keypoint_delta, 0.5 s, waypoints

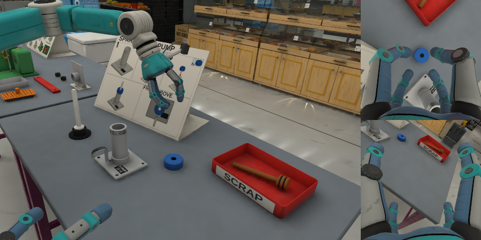R -102 269 193, 44 30 84, 78 34 -53, 126, tips 0 -73 123, 72 0 123, 0 72 123, -72 0 123. L -10 279 676, 47 84 -26, 58 -52 -62, 42, tips 0 28 123, 27 0 123, 0 -27 123, -28 0 123. Base. Camera 453, 2 45 89, 100 -4 0

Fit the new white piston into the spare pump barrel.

R500500500 L383461536470543556425513502t500500500i500500500m500500500r500500500 B500500500
